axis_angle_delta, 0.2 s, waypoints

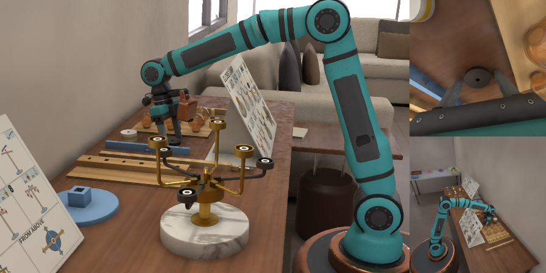R 712 141 15, -26 1 -97, -3 -100 0, 73. Base. Camera -48 1437 537, 42 -85 -32, -89 -45 2

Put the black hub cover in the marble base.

position: 0.0 0.0 0.0; gripper: 4.0
base: 0.0 0.0 0.0
